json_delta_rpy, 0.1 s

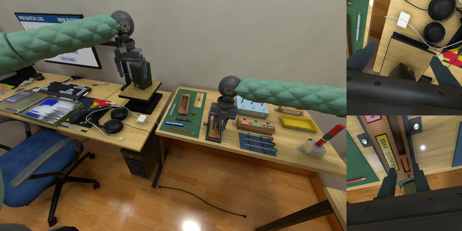R 608 -150 49, -16 3 -99, -17 -99 0, 32. L 734 285 236, 0 0 -100, 0 100 0, 110. Camera 146 11 522, 74 9 -67, 13 -99 0

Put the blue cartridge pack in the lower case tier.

{"right": {"position": {"x": 3.1, "y": 16.7, "z": 3.1}, "rotation": {"roll": 0.1, "pitch": -0.4, "yaw": -6.3}}, "left": {"position": {"x": -0.6, "y": 0.2, "z": 0.5}}}
